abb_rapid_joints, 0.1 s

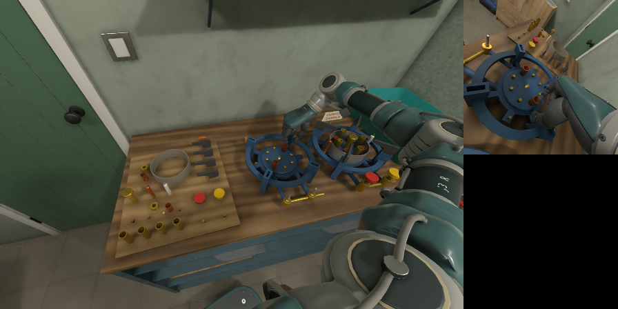R joints 69 80 -74 69 125 -84 -91, 453 -482 112, 0 0 -100, 25 97 0, 16, tips 16 25 125, 15 69 126, 6 44 74, -10 40 66, -21 39 59. Torso joints 723. Base. Head -28 48. Camera 122 -43 583, 59 -31 -75, -47 -88 0
MoveAbsJ [68.7,80.5,-73.6,69.1,125.4,-84.0,-91.1], vmax, fine, tool0;
g_MoveTo 15.8;
Set_thumb [15.5,25.4,124.6];
Set_index [15.4,68.6,125.6];
Set_middle [6.2,43.8,74.3];
Set_ring [-9.7,40.5,65.9];
Set_little [-21.4,38.9,59.4];
Set_torso [723.4];
Set_base [0.0,0.0,0.0];
Set_head [-28.0,48.0];

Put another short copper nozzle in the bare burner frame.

MoveAbsJ [68.8,80.7,-73.4,70.3,125.3,-83.3,-89.7], vmax, fine, tool0;
g_MoveTo 18.3;
Set_thumb [15.5,22.4,124.6];
Set_index [15.4,71.6,125.6];
Set_ring [-9.7,40.1,65.4];
Set_little [-21.3,38.9,59.0];
